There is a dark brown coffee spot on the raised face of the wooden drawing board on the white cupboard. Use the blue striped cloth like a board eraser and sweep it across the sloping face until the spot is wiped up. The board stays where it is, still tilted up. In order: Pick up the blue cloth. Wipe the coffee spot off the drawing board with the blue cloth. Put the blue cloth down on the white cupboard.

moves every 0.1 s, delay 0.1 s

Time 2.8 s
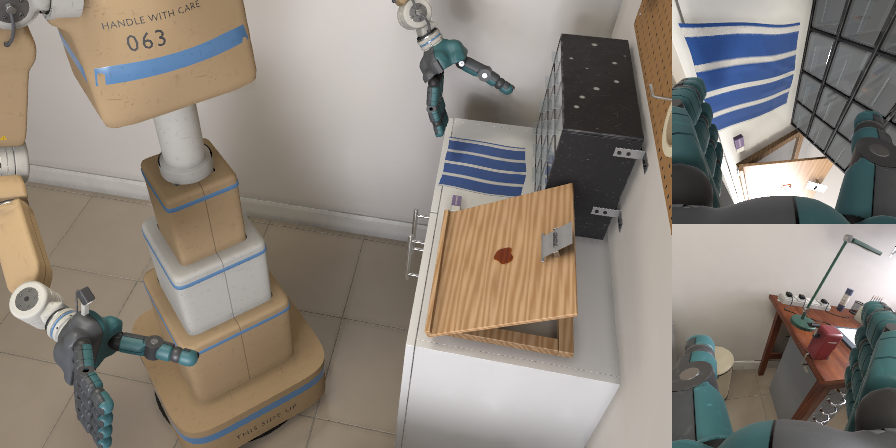C545 R420739393581509443447471420157t500404681i543593684m514593684r486593684l457593684e333706501 L586741589556574462578438493156t500597680i543407683m514407683r486407683l457407683e518622647

hold
hold
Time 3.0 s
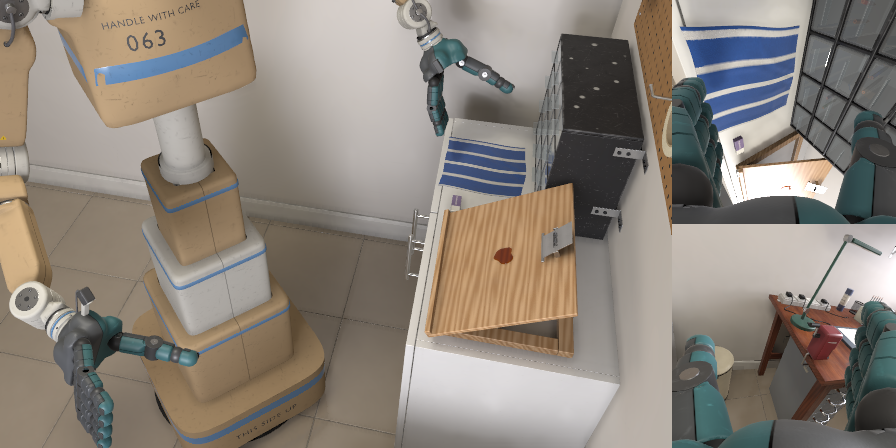C545 R420739393581509443447471420157t500404681i543593684m514593684r486593684l457593684e333706501 L586741590555575463578438493156t500597680i543407683m514407683r486407683l457407683e518622647

hold
hold
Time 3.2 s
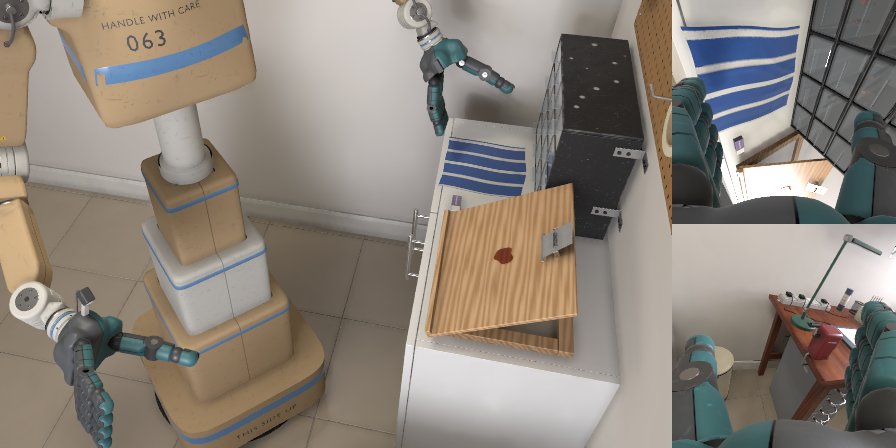C545 R420739393581509443447471420157t500404681i543593684m514593684r486593684l457593684e333706501 L586741590555575463578438493156t500597680i543407683m514407683r486407683l457407683e518622647

L498497500
L498496500
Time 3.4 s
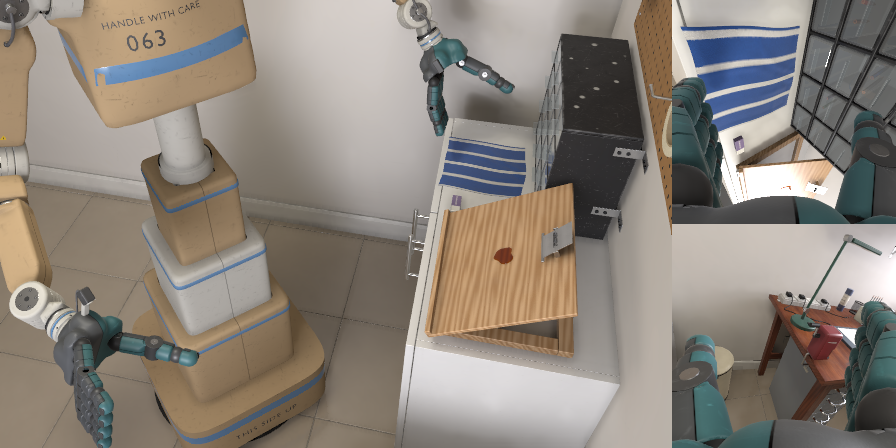C545 R420739393581509443447471420157t500404681i543593684m514593684r486593684l457593684e333706501 L586741590555575463578438493156t500597680i543407683m514407683r486407683l457407683e518622647

L498496500
hold
